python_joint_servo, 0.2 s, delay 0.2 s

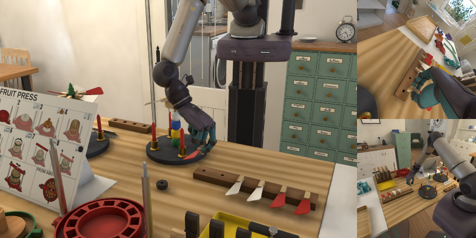R joints 17 68 1 73 -138 -52 53, 591 -48 105, -1 -6 -100, 17 98 -6, 8, tips 16 37 123, 24 60 125, 6 60 124, -10 42 57, -22 41 52. Torso joints 841. Base. Camera 1442 183 537, -88 -31 -36, -32 95 -3
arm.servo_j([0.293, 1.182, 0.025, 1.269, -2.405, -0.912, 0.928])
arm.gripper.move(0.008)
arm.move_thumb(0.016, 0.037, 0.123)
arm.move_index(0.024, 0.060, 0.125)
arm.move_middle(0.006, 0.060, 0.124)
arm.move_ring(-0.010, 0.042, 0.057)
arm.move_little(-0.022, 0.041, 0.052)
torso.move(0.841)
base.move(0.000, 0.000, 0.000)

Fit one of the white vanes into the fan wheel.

arm.servo_j([0.367, 0.968, -0.012, 1.386, -2.531, -1.127, 0.802])
arm.gripper.move(0.000)
arm.move_thumb(0.016, 0.048, 0.119)
arm.move_index(0.023, 0.055, 0.123)
arm.move_middle(0.006, 0.054, 0.121)
arm.move_ring(-0.010, 0.042, 0.056)
arm.move_little(-0.021, 0.041, 0.052)
